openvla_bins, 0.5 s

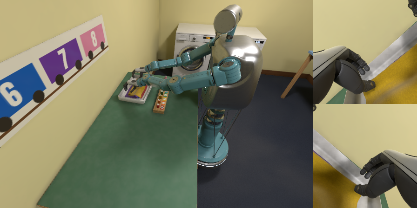R -188 -241 1437, -40 62 67, -89 -45 -10, 28, tips 15 26 124, 21 68 125, 4 69 125. L -228 -116 1294, -39 63 67, 89 45 10, 27, tips 15 -26 125, 21 -68 125, 4 -68 125. Base. Camera 818, 1 -75 -66

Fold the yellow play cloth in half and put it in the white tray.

118 124 127 134 113 145 76 128 128 128 128 128 128 128 128 128 118 124 128 135 113 146 78 128 128 128 128 128 128 128 128 128 128 128 128
